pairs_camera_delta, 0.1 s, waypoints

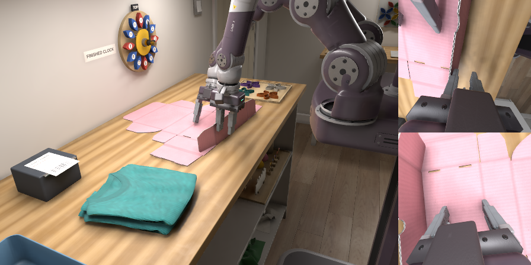R 28 -39 1168, -21 98 2, -86 -20 47, 80. L 84 -14 1020, -2 89 46, 85 26 -46, 29. Base. Camera 492, -3 -90 -43

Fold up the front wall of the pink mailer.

R: position x=+1 y=+11 z=+2 rotation rx=+0.5 ry=+0.1 rz=-0.2 grip=+1 | L: position x=-6 y=-32 z=-16 rotation rx=+0.1 ry=-0.4 rz=+0.0 grip=+11 | base forward=+0 left=+0 turn_left=+0.0
